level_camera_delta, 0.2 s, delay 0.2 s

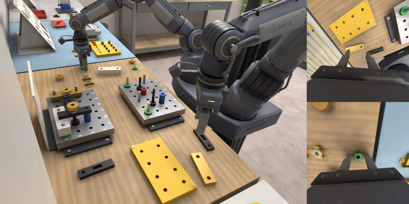R -320 526 1031, 0 100 0, -55 0 84, 44. L 155 367 445, 0 100 0, 11 0 99, 50. Base. Camera 540, 5 57 82, 100 -8 0

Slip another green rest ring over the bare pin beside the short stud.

R500500500500500500460 L500500500500500500500 B500500500
